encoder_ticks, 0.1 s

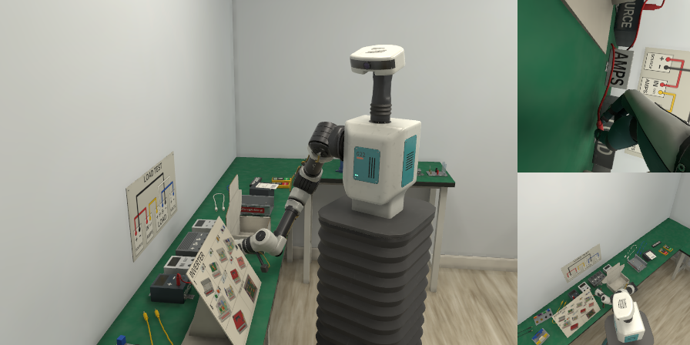R joints -43 34 91 -49 -59 61, 130 -572 22, -30 -76 -57, 92 -40 4, 1, tips 15 34 125, 16 56 126, 6 45 63, -10 43 56, -22 42 51. Torso joints 452. Base. Camera 1382 632 920, -74 -60 -30, -63 78 -1
1558,2430,3078,1487,1376,2742,1,15,34,125,16,56,126,6,45,63,-10,43,56,-22,42,51,452,0,0,2048

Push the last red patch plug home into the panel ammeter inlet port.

1546,2442,3098,1501,1364,2739,0,17,45,121,18,46,123,6,45,63,-10,43,56,-22,42,52,452,0,0,2048
